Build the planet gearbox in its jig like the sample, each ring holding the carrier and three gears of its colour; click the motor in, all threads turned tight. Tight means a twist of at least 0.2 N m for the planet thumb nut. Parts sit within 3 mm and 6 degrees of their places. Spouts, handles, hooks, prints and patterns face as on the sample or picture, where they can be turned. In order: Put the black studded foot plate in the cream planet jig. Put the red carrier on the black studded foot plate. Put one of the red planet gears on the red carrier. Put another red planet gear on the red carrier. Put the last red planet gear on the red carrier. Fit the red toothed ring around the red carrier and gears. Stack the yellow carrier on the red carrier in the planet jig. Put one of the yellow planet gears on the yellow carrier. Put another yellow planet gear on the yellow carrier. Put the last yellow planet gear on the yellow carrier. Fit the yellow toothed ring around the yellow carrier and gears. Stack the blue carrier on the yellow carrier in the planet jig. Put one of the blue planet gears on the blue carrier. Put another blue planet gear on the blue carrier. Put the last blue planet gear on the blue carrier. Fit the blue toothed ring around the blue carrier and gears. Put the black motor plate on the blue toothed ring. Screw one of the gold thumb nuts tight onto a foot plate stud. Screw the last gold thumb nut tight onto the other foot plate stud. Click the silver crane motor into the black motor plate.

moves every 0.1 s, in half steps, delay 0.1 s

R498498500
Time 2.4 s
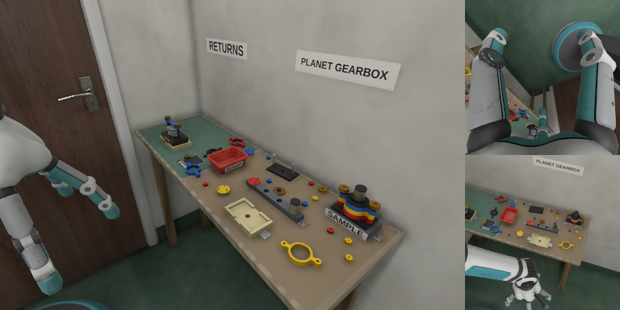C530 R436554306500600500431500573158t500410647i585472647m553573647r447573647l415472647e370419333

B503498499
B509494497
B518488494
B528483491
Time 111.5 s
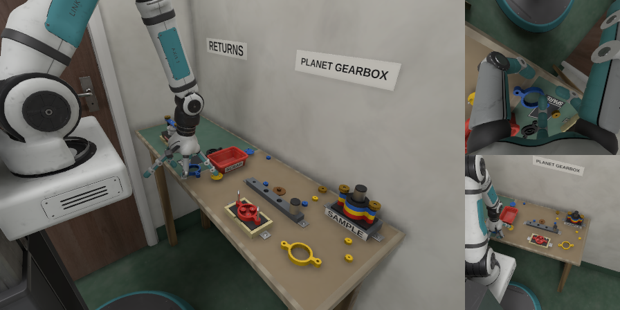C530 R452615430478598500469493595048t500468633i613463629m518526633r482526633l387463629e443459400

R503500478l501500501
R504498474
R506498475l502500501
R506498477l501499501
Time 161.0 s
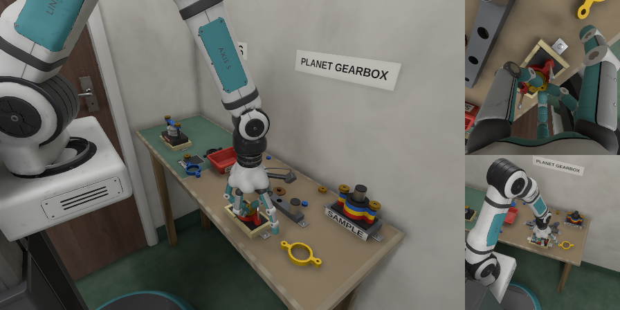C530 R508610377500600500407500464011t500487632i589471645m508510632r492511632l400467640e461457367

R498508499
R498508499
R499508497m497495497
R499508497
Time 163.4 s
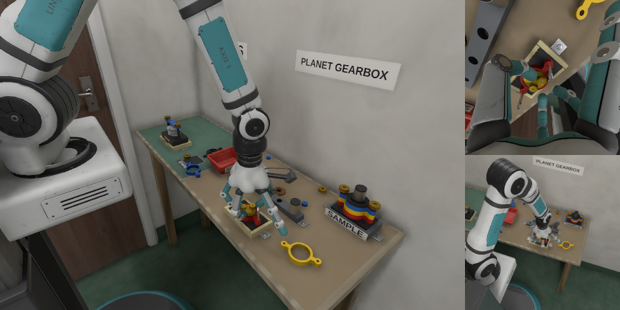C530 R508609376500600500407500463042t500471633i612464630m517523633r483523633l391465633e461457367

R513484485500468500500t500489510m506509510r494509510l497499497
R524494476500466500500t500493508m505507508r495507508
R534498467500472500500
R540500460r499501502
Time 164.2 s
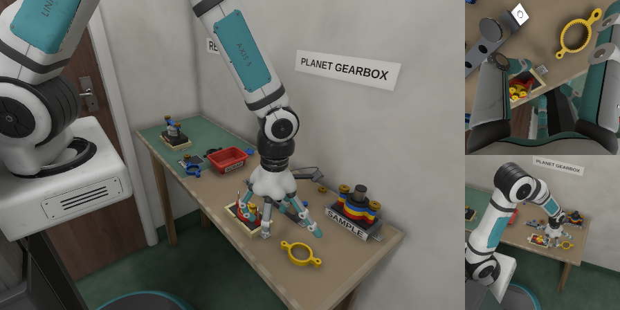C530 R520606365500600500419500441068t500459645i612464630m525535644r475534644l387464629e464458361

R543498459
R543500459
R541502459
R535514465
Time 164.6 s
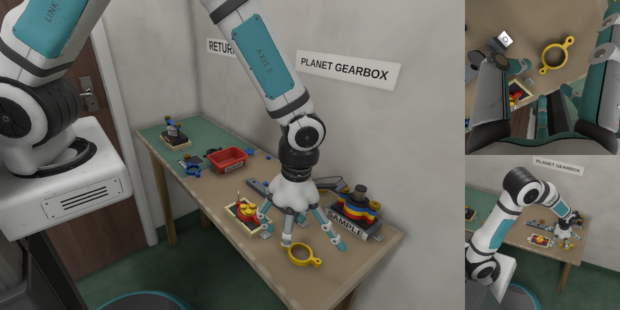C530 R531606355500600500419500441069t500458645i612464630m525535644r475534644l387464629e468462356

R528524473
R518526483
R508522490
R501512496
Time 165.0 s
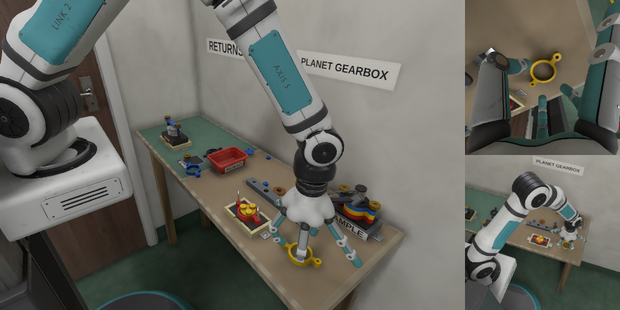C530 R536611350500600500419500441069t500458645i612464630m525535644r475534644l387464629e474467354

hold
R498498499
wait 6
R498500499
R498506499
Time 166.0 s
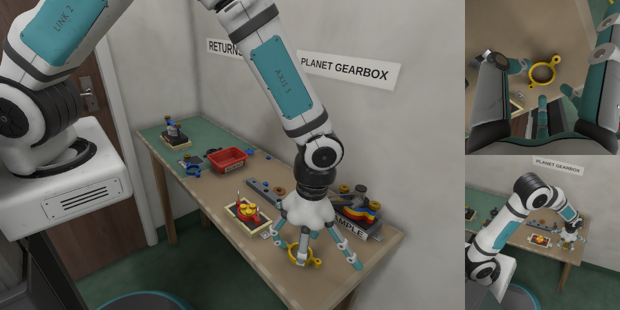C530 R537612350500600500419500441069t500458645i612464630m525535644r475534644l387464629e475468353

R498516499
R498526499
R498532499
R498526499
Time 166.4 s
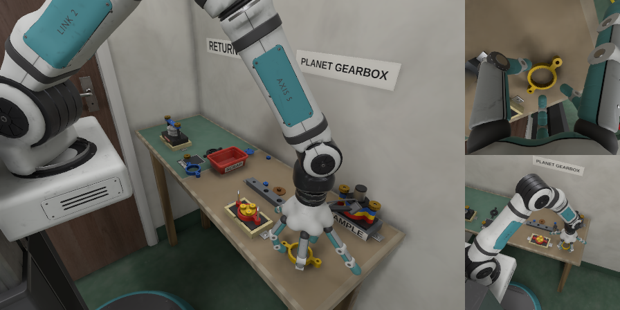C530 R537616350500600500419500441069t500458645i612464630m525535644r475534644l387464629e477470353

R498516499t500502498m499498498r501498498
R500508500t500505494m496495494r503496494
R497506501t500508490m495493490r505493490
R497506501t500510490m494492490r506492490
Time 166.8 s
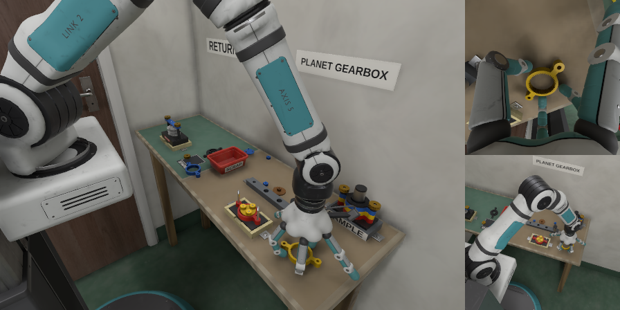C530 R537620350500600500419500441061t500462641i612464630m523531641r477531641l387464629e479473353

R498506499t500509495m497496497r503496497
Rt500503501m500500502r500500502l501500501
R498502499t500502502i498501502m499499502r501499502l505501504
Rt500503501i494502505m497496500r503496500l506502505
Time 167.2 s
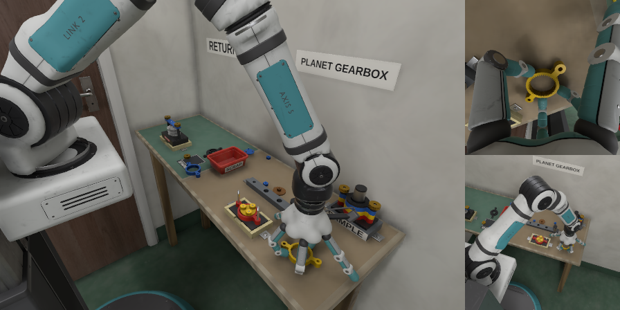C530 R537621350500600500419500441053t500466637i612464630m521529637r479529637l388464630e480474353

Ri492502507l506502505
Rt500504497m496495496r504495496l506502505
Ri494502505l506502505
Ri495502504l506502504
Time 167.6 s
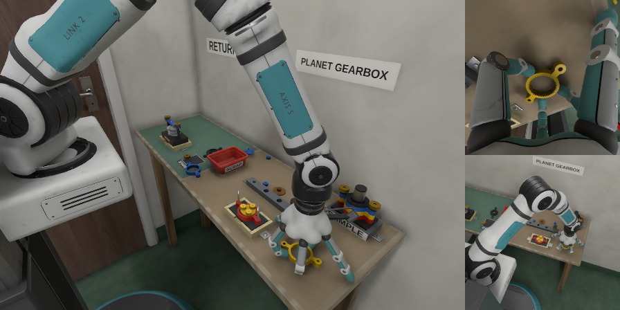C530 R537622350500600500419500441052t500466637i604466637m520527637r480527637l395466636e480474353

Rt500505498m497496498l506502504
R498498499l506502504
R498490499l507502504
R498480499500498500500
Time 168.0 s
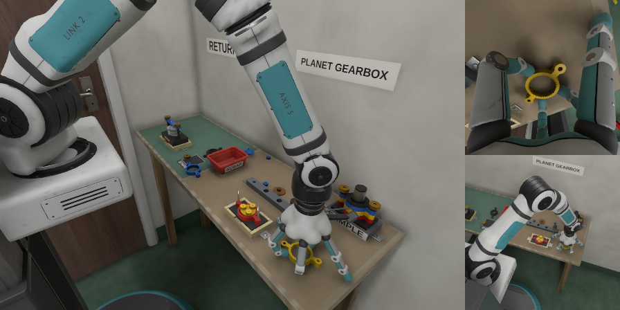C530 R537622350500600500419500441052t500466637i602467639m520527636r480527635l399467639e480474353

R497456501500494500500r503497498l507502504
R494434504500484500500l506502503
R488420511500464500500
R480418517500446500500
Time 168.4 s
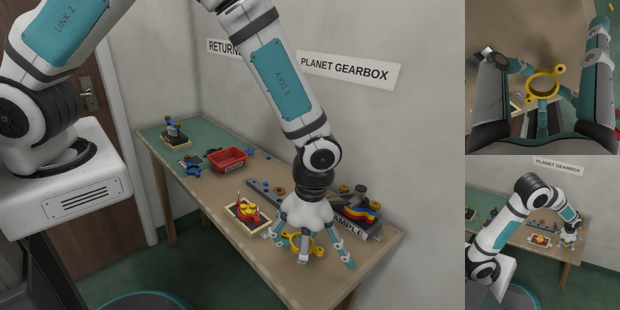C530 R536613350500600500423500436052t500466637i600468640m520527636r480527635l407470643e475469353

R475432525500430500500
R471452531500420500500
R466476533499414502500
R466490533501414503500
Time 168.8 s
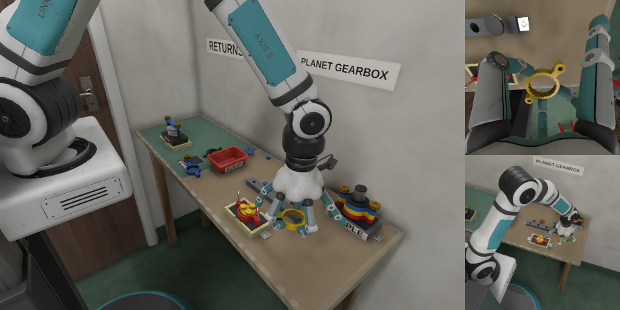C530 R531599356501600500470500405052t500466637i600468640m520527636r480527635l410471645e465459356

R467496531502416501500
R467498531502416501500
R466498533500414500500
R466500533500414500500
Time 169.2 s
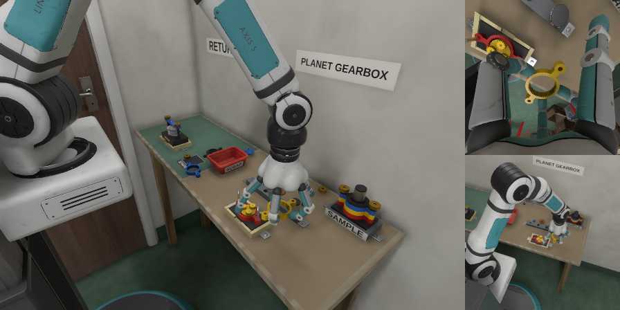C530 R524598363500600500532500405052t500466637i600468640m520527636r480527635l410471645e461456359

R466498533500416500500
R464498533501416503500
R466498533502416501500
R467498531502416501500
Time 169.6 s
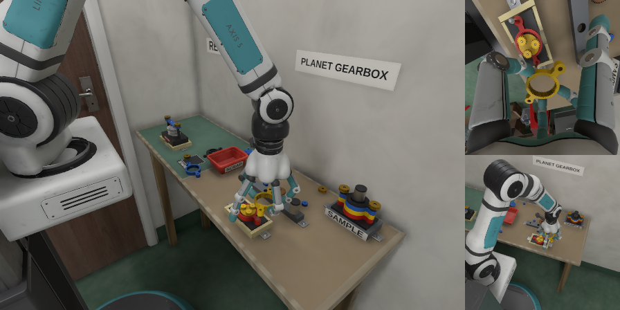C530 R516598371499600500582500442052t500466637i600468640m520527636r480527635l410471645e457454362

R467498531500414500500
R469498532500416500500t500506497m496497498r503497499l501501501
R472500527502422501500
R479502520502432501500
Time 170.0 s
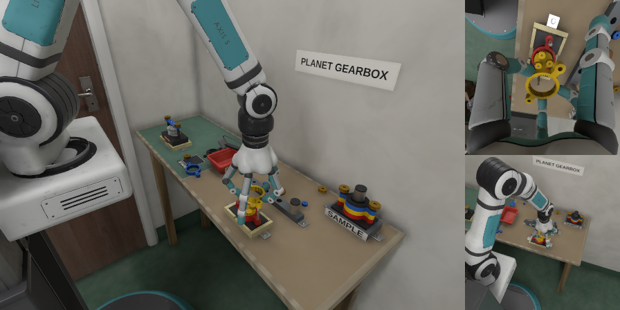C530 R511598377500600500600500494052t500466637i600468640m520527636r480527635l410471645e453452365

R484510512500454500500
R491514508500474500500
R495510503500488500500
hold
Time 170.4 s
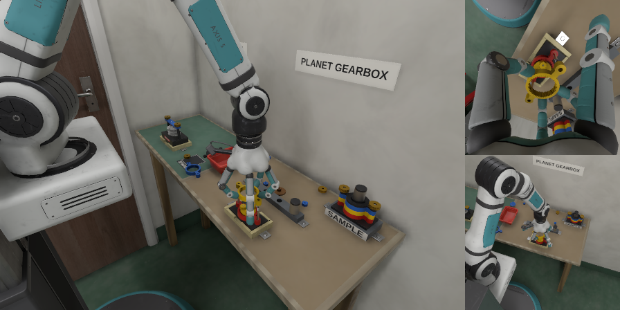C530 R507601381500600500595500531052t500467636i600468640m520528636r480528636l411471645e453452367

hold
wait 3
R499500497
R497506497
R496508499
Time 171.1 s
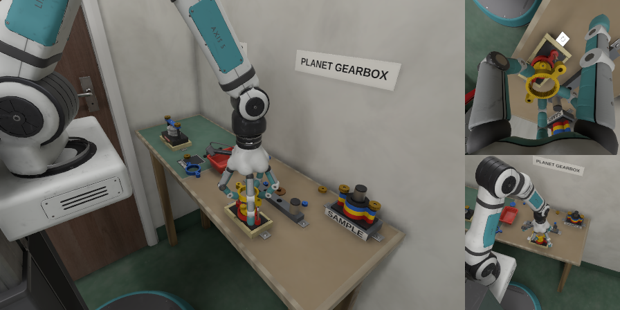C530 R507601381500600500595500532052t500467636i600468640m520528636r480528636l411471645e454452367

R498510499
R499510497
R499510497
R498508499
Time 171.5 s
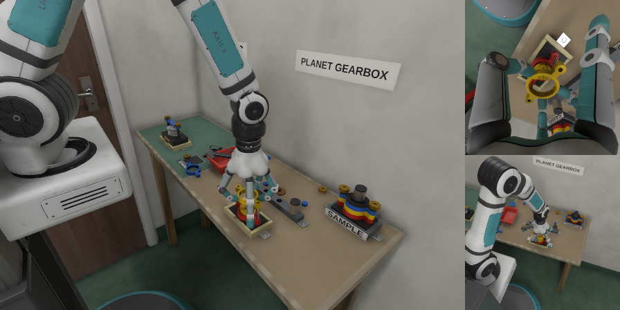C530 R507603381500600500595500532052t500467636i600468640m520528636r480528636l411471645e456454368

R498508499
R499510497
R499510497
R498510499
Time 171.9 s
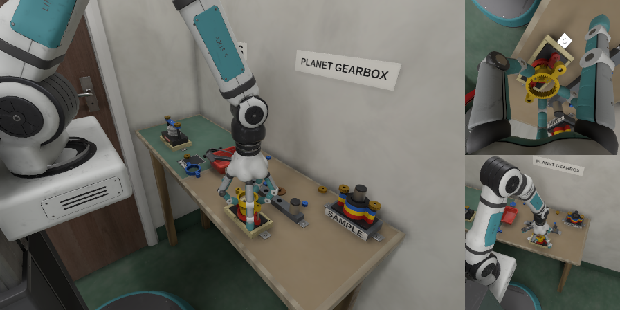C530 R507605380500600500595500532052t500467636i600468640m520528636r480528636l411471645e457455368

R498508499
R499508497
R499508497
R499510497
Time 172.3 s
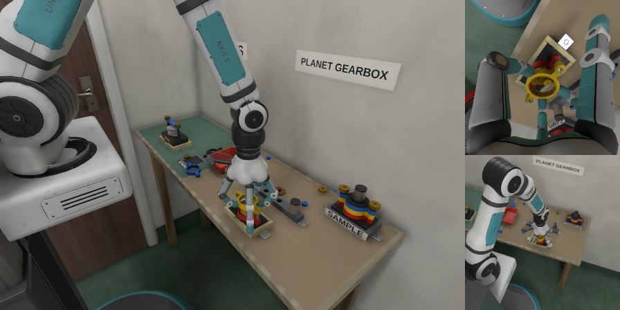C530 R507607381500600500595500532052t500467636i600468640m520528636r480528636l411471645e459456369

R498510499
R498510499
R500508500
R501508498r505497498
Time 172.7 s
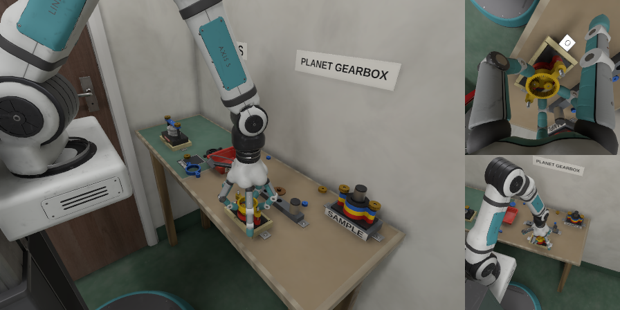C530 R507610381500600500595500532052t500467636i600468640m520528636r480528636l411471645e461457369

R499510497
R499510497
R498510499
R498506499
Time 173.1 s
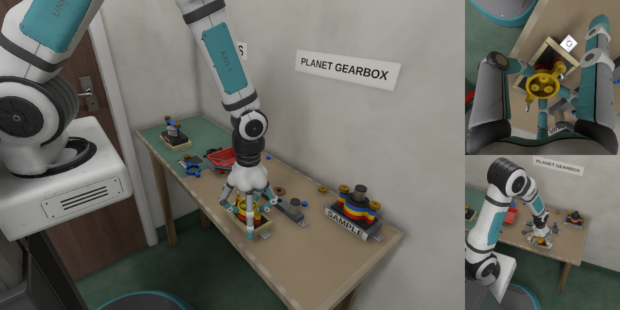C530 R507613380500600500595500532052t500467636i600468640m520528636r480528636l411471645e463459370

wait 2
Rt500504498m497497499r503497499
Rt500501500m499499500r501499500
Rt500500501m500500501r500500501
Rt500499501m500501501r500501501
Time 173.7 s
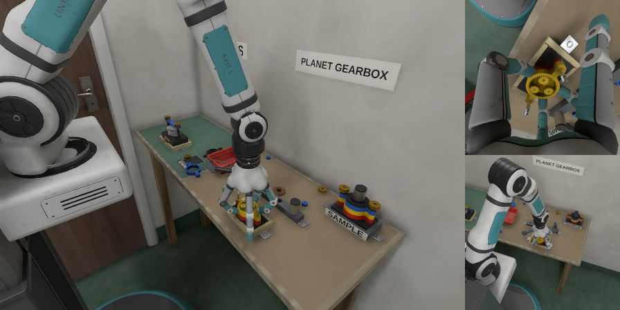C530 R507613381500600500595500532052t500467636i600468640m520528636r480528636l411471645e464459370

R498496499m500501501r500501501
Rt500500501m501501502r499501502
R499496497t500498503m502502504r498502504
Rm501502503r499502503
